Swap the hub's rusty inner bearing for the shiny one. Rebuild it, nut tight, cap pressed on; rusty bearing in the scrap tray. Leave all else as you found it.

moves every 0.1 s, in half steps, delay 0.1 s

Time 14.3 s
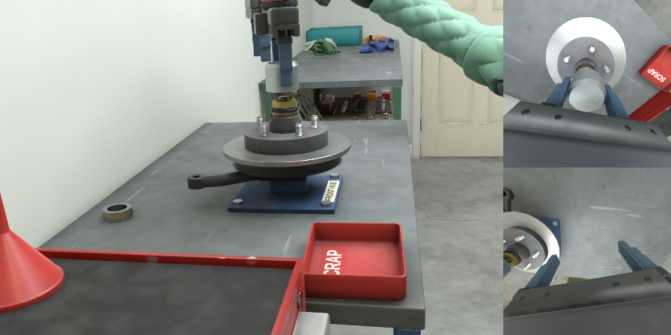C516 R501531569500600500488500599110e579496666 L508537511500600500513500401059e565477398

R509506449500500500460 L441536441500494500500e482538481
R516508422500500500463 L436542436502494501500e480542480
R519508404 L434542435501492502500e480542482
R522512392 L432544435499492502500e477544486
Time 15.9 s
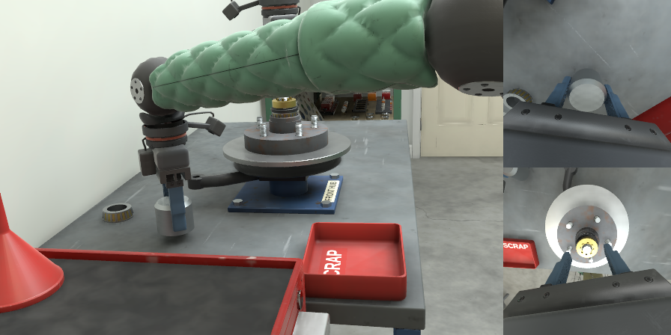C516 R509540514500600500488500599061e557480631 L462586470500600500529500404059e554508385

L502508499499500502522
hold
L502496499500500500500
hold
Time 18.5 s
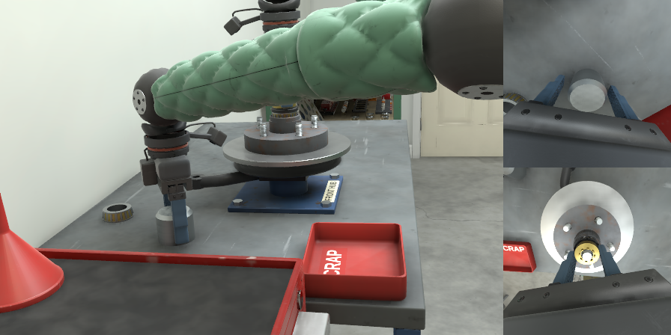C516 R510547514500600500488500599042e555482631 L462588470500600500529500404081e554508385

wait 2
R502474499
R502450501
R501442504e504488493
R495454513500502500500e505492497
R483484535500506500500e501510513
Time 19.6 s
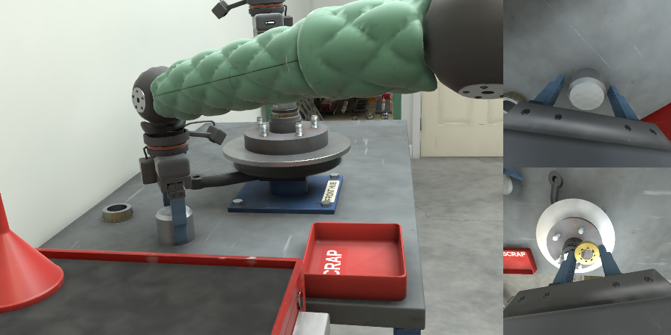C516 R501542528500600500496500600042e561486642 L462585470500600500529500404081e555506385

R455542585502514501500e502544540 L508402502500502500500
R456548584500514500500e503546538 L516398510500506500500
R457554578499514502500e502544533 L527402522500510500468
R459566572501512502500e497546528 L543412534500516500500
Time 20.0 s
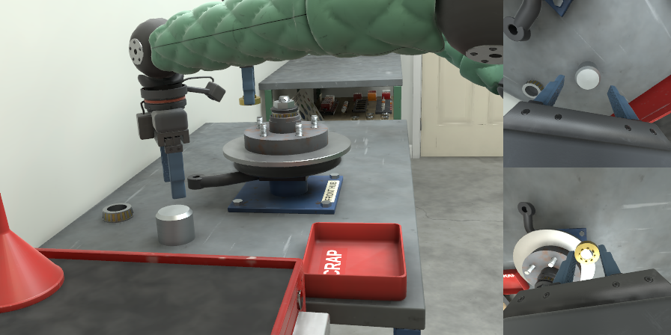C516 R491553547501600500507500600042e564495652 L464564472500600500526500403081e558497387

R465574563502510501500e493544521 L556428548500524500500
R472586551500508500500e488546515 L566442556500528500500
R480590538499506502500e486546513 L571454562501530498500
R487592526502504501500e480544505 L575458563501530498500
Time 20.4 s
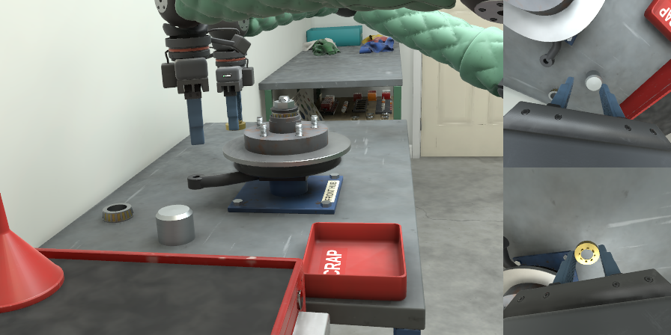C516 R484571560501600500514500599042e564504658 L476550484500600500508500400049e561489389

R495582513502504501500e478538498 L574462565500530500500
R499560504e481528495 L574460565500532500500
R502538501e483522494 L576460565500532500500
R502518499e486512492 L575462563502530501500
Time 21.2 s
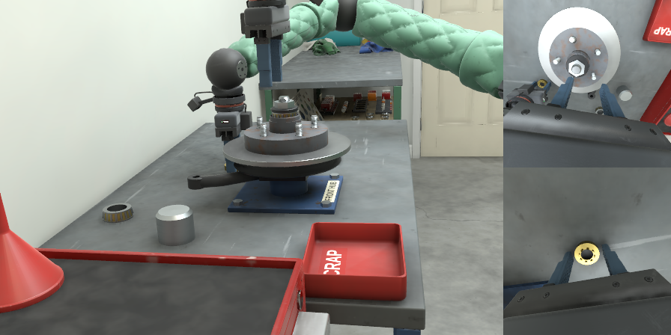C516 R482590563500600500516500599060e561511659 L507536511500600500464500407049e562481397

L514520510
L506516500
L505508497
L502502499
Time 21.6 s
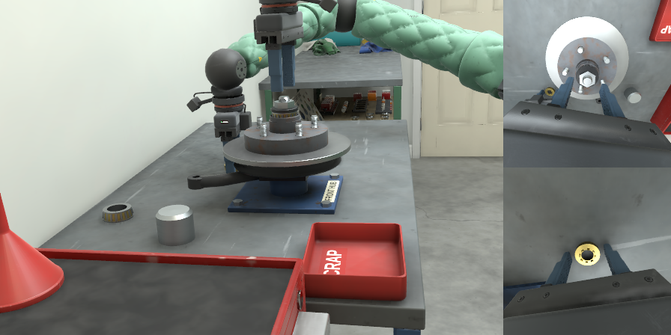C516 R482590563500600500516500599060e561511659 L510540514500600500459500409049e561483398

hold
hold
hold
hold
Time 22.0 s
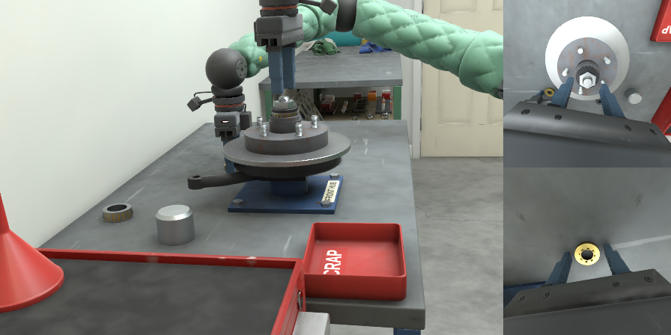C516 R482590563500600500516500599060e561511659 L510541514500600500460500409049e561483398

hold
hold
L503498497
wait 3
R502472499500500500540 L502512499500482500500e494502509
R507446498500500500540 L502526499500464500500e495500511
R519420497499506498540 L504524499500472500500e492506508
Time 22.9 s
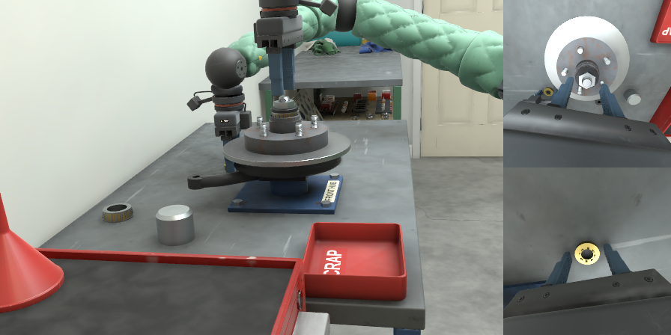C516 R482586563500600500516500599077e563509659 L509543514500600500468500405049e561482398

R534408494498514493522 L504516499500488500500e488514505
R558412492497524487500 L503510497e488514505
R579424492496532483500 L502508499500500500460e490512506
R591432491494536482500 L502502499502500501460
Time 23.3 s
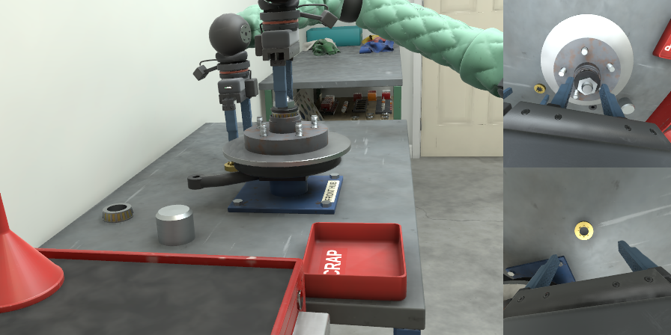C516 R491569562507600498529500596110e569503662 L510547514500600500477500403049e561483398

R600436491491540479500e535490524 L502498499500498500460
R600440489489540479500e540494529 L502496499500484500461
R599440486489540480500e541500531 L502496499500468500500
R599438484487542480500e543508534 L502496499500448500500
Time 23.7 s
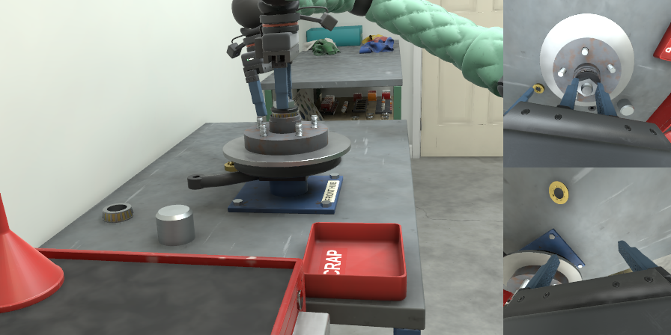C516 R512555560519597487555500583110e579501669 L510547514500600500485500401031e562481399

R597438486486540482500e546512537 L502496499500430500500
R586446487485536486500e546516537 L502496499500410500500
R574452486487532488500e539516531 L502496499500394500500e520458528
R556464490490524489500e527514522 L502496499500388500500e524452533
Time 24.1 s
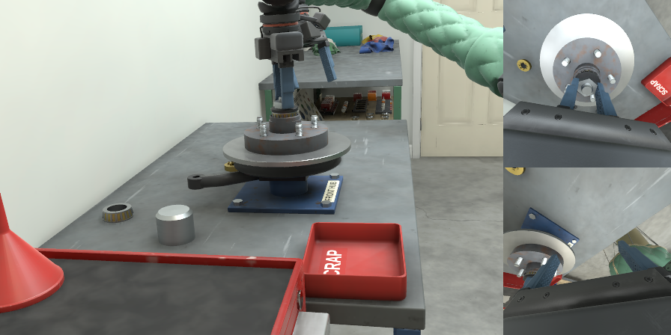C516 R532543557523593471577501564110e591504678 L510547514500600500543500410031e567472402

R537476493491516494500 L502496499500388500500
R522484495495508497500 L503496497500386500500e528450542
R513490497499504498500 L503496497500388500500
L503496497500388500500e532450552
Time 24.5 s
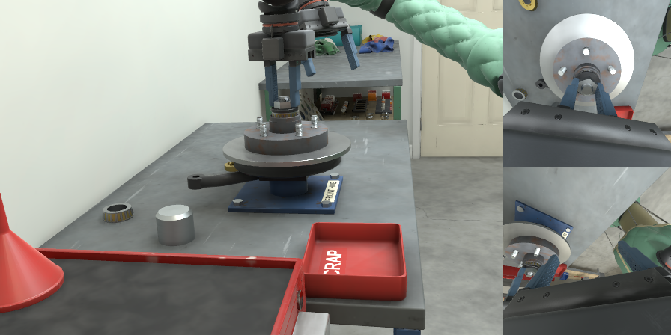C516 R539539556524590464583500555110e595506680 L510547514500600500596500473031e575460409

R503496497 L503496497500386500500
L502496499500386500500e535450565
L502496499500386500500
L504496499500386500500e536454576
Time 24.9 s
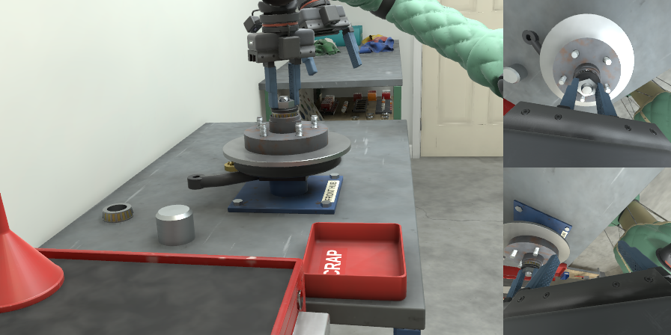C516 R539538556524590463584500554110e595506680 L509547514500600500583500556031e585448421

L505496497500386500500e539456582
L504496499501386498500
L504496499501388498500e537468590
L504496499500386500500
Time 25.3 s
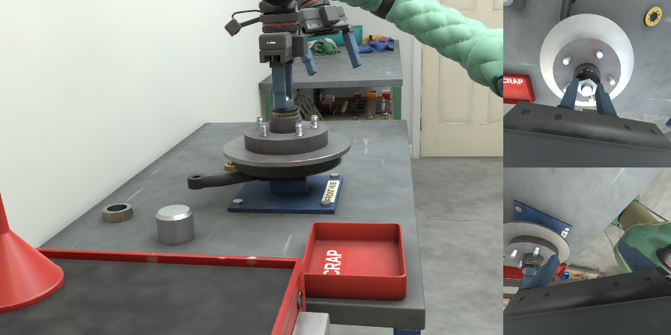C516 R539539556524590463584500554110e595505680 L509547514500600500511500599031e597437438

L504496499500386500500
L504496499501388498500e534484600
L504496499501392498500e521492580
L504496499500392500500e499502537
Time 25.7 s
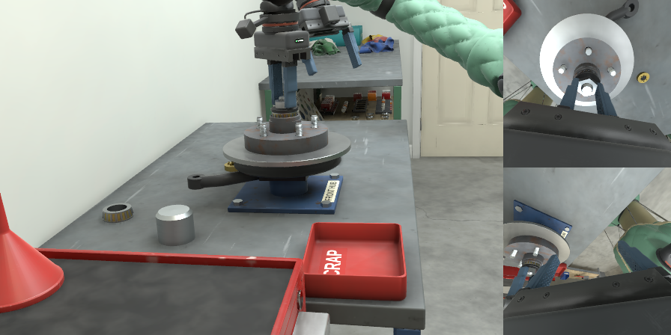C516 R539538556524590463584500555110e594505680 L509547514500600500432500573031e607432457

L504496499500394500518e485508511
L504496499501428498500e482510506
L502496499501474498500
L502498499500496500500
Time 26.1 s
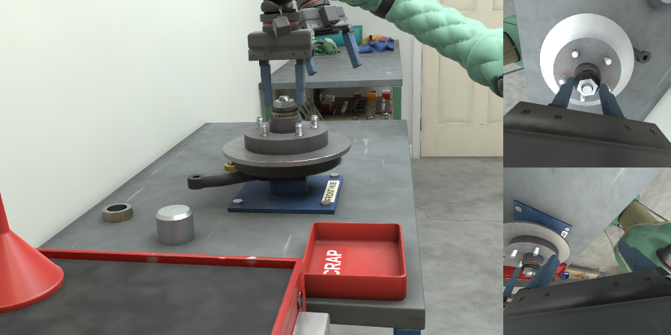C516 R539538556524590464584500554110e594505680 L510547514500600500402500519049e607432457

L502498499500504500500
L502498499500540500500
L502498499500586500500
L501498496500610500500
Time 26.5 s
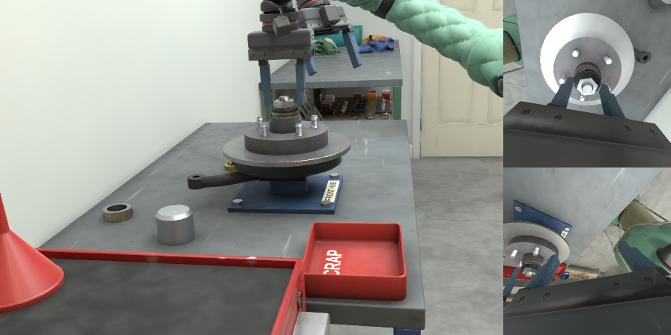C516 R539538557524590463584500554110e594505680 L510547514500600500408500540049e603433449

L501498496502612501500
L502496499502614501500e435546417
L504496499500616500500
L504496499500614500500e435554431
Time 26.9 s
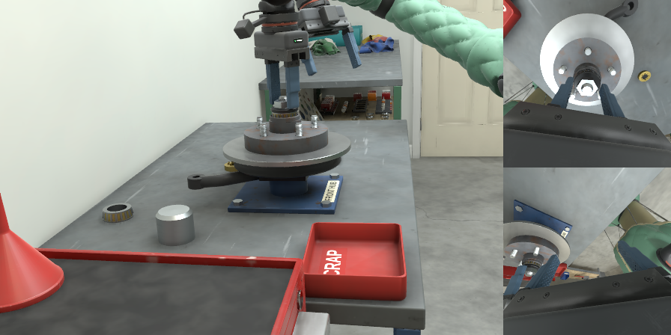C516 R539539556524590464584500554110e595505680 L509547514500600500470500596049e591442430

L502498499502614501500
L502498499502614501500e437562440
L503498497500614500500
L502498499500614500500e443564456
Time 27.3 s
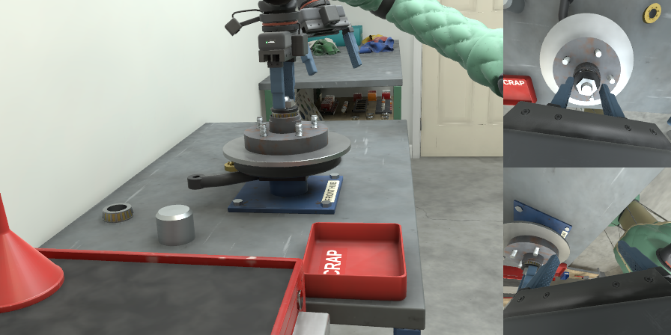C516 R539539556524590463584500554110e595505680 L510547514500600500554500584049e580453415

L502498499502616501500
L502498499502614501500e447566464
L502498499500612500500
L504496499500612500500e452564477
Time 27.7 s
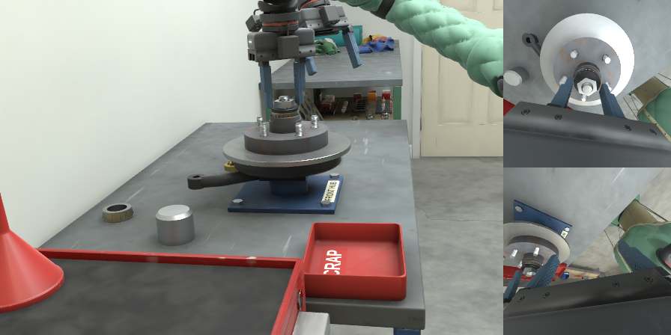C516 R539538556524590463584500554110e595505680 L510547514500600500599500512049e571466405

L502498499500614500500
L502498499500616500500e455566482
L502498499500616500500
L504498499500614500500e462560488
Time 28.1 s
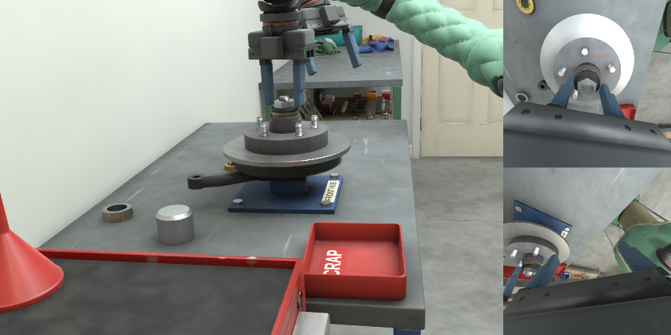C516 R539538556524590463584500554110e595506680 L510547514500600500573500432049e563479399

L502498499500614500500
L502498499500614500500e467558493
L502498499500614500500
L502498499500614500500e469554498
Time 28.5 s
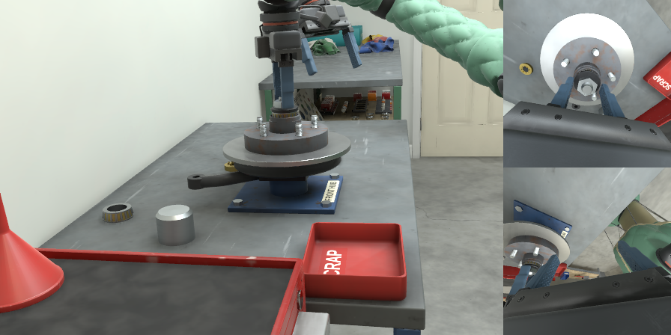C516 R539539556524590463584500554110e595506680 L510547514500600500495500400049e557491396

L502498499500612500460
L502498499500576500460
L502498499500528500460
L502496499500504500460
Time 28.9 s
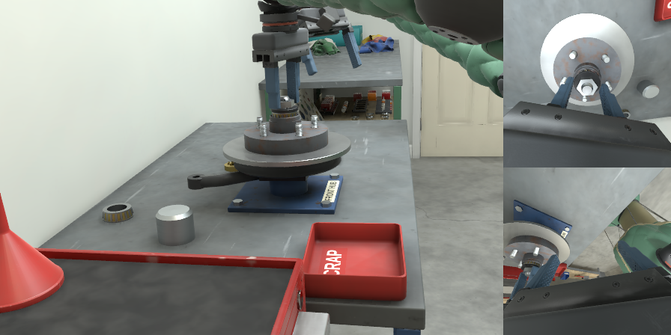C516 R539539556524590463584500554110e595506680 L509547514500600500434500425035e553498395

L503496497500500500490
L503496497500500500490
L503496497500500500490
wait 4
L504496499500450500500e505480512
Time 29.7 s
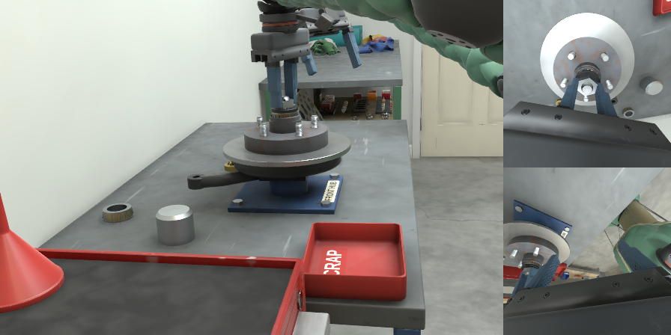C516 R539538556524590463584500554110e595506680 L509547514500600500434500425031e553498395

L504496499500402500500
L505496497500386500500e516456517
L505496497500386500500
L505496497501386498500e519454522
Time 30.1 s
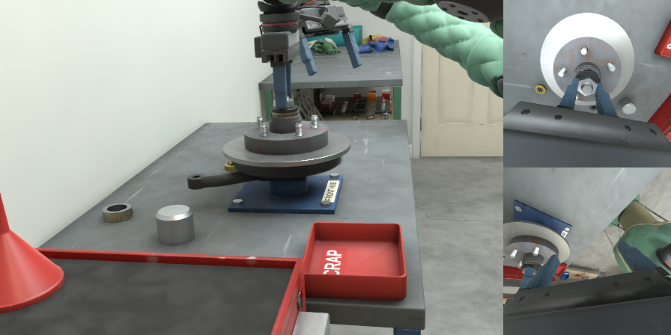C516 R539538556524590463584500554110e595506680 L509547514500600500496500400031e558488396

L504496499501382498500
L504496499500382500500e520452526
L504496499500384500500
L504496499500386500500e523452531
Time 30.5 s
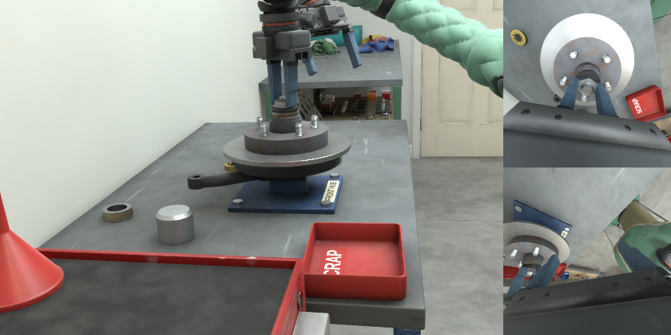C516 R539538556524590464584500555110e595505680 L509547514500600500574500433031e564476400

L504496499500384500500e527446538
L504496499501382498500
L502496499501386498500e528450542
L502496499500386500500
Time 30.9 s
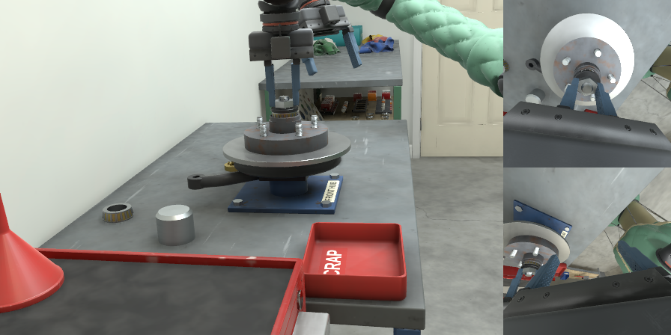C516 R539538556524590463584500554110e595506680 L510547514500600500599500515031e573463407

L502496499500386500500e532450554
L502496499501384498500
L502496499501386498500e533452562
L502496499500384500500
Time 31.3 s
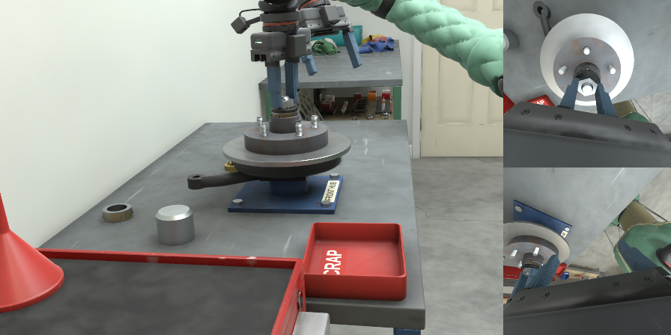C516 R539538556524590463584500554110e595506680 L510547514500600500553500585031e583450418

L502496499500384500500e538454576
L502496499500386500500
L502496499500386500500e538462586
L502496499500384500500
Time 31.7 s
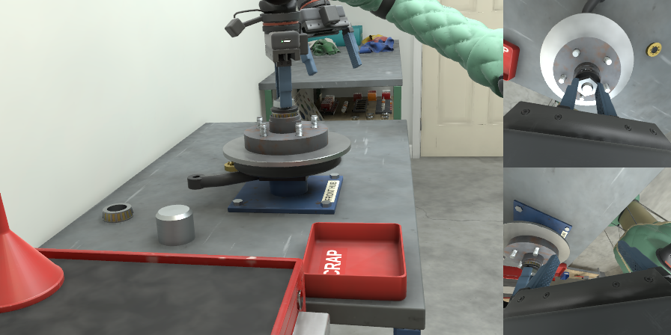C516 R539538556524590463584500554110e595506680 L510547514500600500469500595031e594439433

L502496499501386498500
L502496499501386498500e537476603
L502496499500394500518
L502496499498434499500
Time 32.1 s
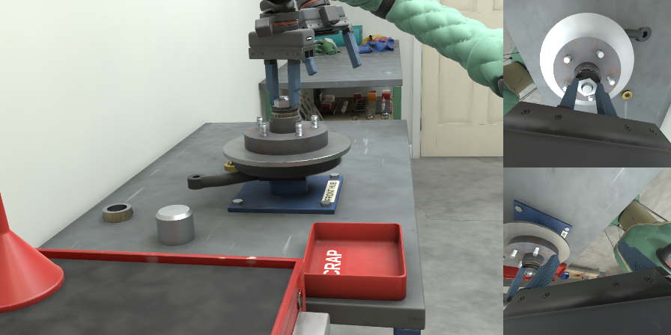C516 R539538556524590464584500554110e594505680 L510547514500600501407500538031e606432453

L503496497498476499500
hold
L503498497500510500500
L502498499500550500500
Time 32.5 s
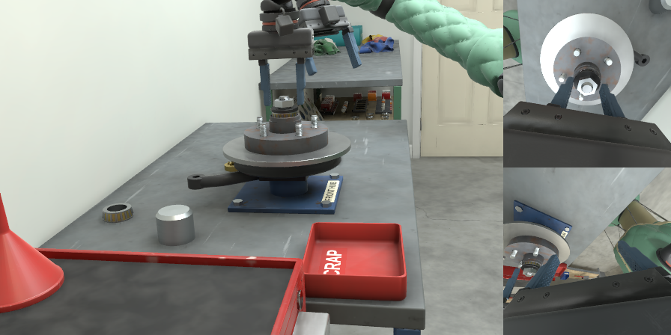C516 R539538556524590463584500554110e594505680 L510547514500600500402500519049e607432455

L502498499500592500500
L503498497502612501500
L503498497502612501500e433544416
L502496499500614500500
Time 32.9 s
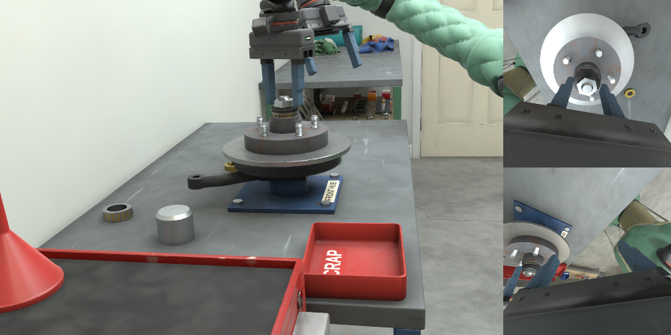C516 R539539556524590463584500554110e594505680 L510547514500600500436500577049e596438436

L502496501500614500500e434554429
L502496501500614500500
L502498499500614500500e436560438
L503498497502614501500
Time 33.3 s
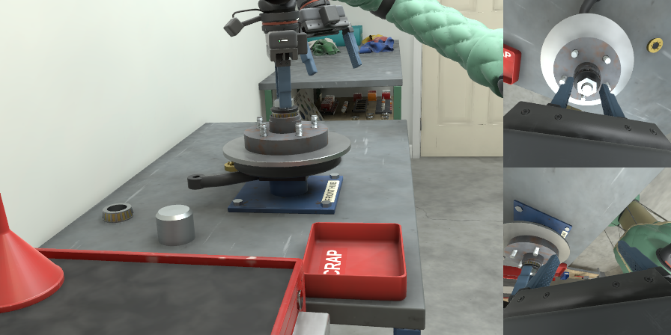C516 R539538556524590463584500554110e595505680 L510547514500600500518500598049e584448420

L504498499502616501500e441566448
L502498499500614500500
L502498499500612500500e445564465
L502498499500614500500
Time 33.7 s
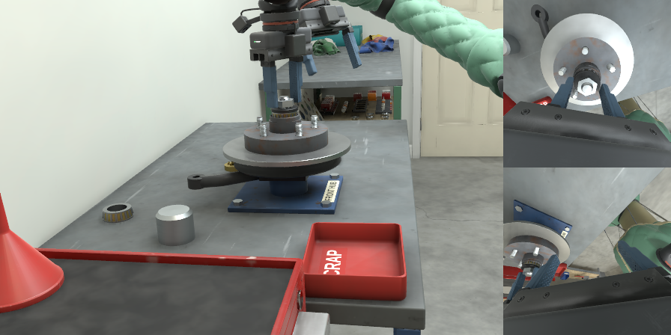C516 R539538556524590463584500554110e595506680 L510547514500600500587500549049e574461408

L504498499500614500500e451566473
L502498499500614500500
L502496499500616500500e456564480
L502498499501612498500
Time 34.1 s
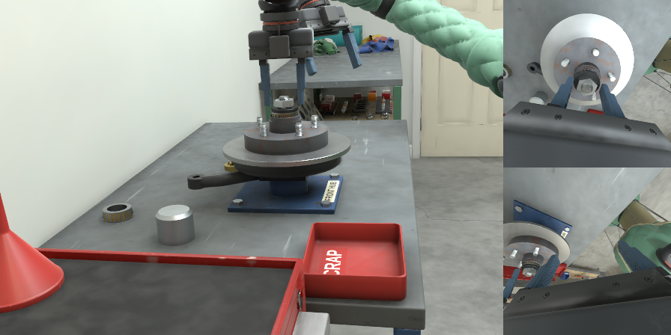C516 R539538556524590463584500554110e595506680 L510547514500600500594500465049e566474401

L502498499500616500500e460562486
L502498499502616501500
L502496499500614500500e465558493
L503498497500614500500e468554498
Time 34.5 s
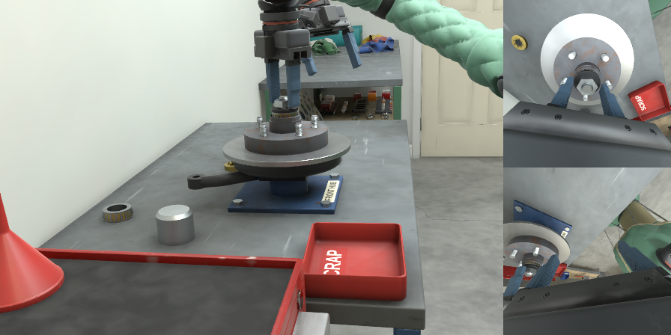C516 R539538556524590463584500554110e595506680 L510547514500600500533500406049e559486397

L504498499500612500500
L502498499500612500500e469556500
L502498499500608500460
L502498499500566500460
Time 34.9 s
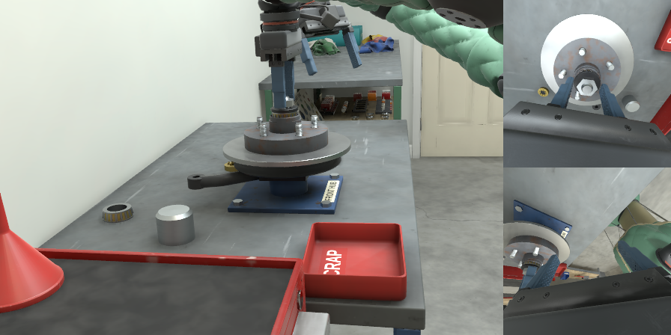C516 R539538556524590463584500554110e595506680 L509547514500600500450500413049e554497395

L502498499500522500460
L502496499500502500465
L502496499500492500500e498496508
L502496499500452500500e506480510
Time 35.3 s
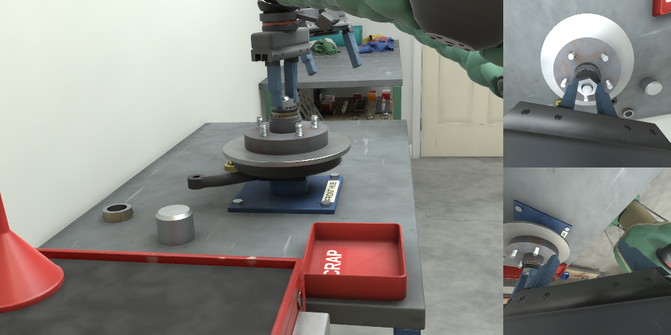C516 R539538556524590463584500554110e595506680 L510547514500600500435501424031e554497395

L502496499500408500500
L502496499500386500500e515460514
L502496499500384500500
L502496499500388500500e518456519
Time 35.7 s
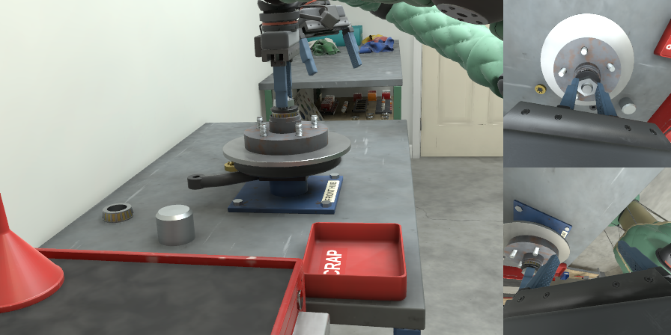C516 R539538556524590463584500554110e595506680 L510547514500600500497500400031e558488397

L502496499500386500500
L502496499500386500500e521454524
L502496499500386500500
L502496499500386500500e523452531
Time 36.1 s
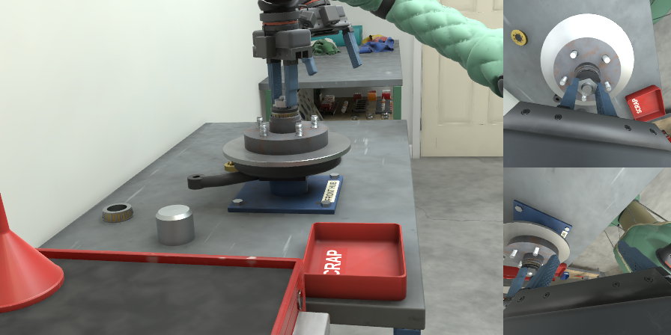C516 R539538556524590463584500554110e595506680 L510547514500600500575500434031e564477400

L502496499500388500500
L502496499500386500500e525450538
L502496499500384500500e530446543
L502496499500386500500
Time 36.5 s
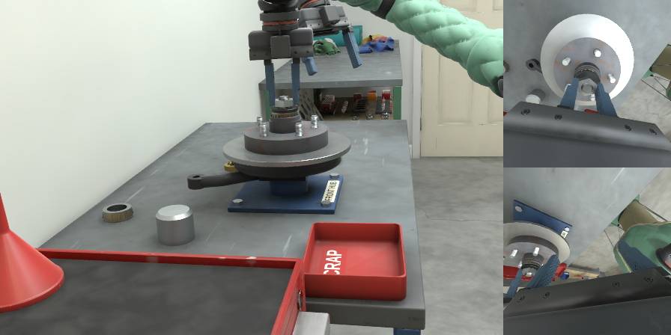C516 R539538556524590463584500554110e595506680 L510547514500600500599500515031e572464407

L502496499500386500500e531450549
L502496499500386500500
L502496499500386500500e534450560
L502496499501384498500
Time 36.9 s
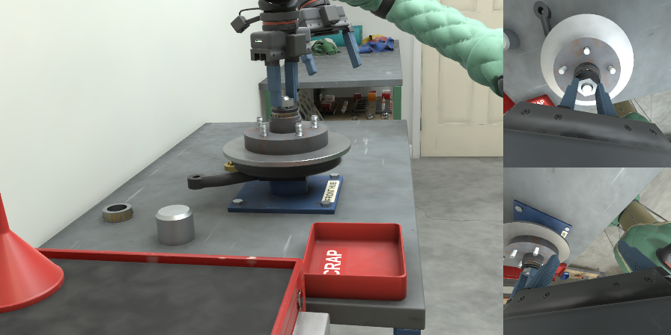C516 R539538556524590463584500554110e595506680 L510547514500600500553500585031e582451417

L502496499501384498500e539454574
L502496499500386500500
L502496499500386500500
L502496499500386500500e539464589
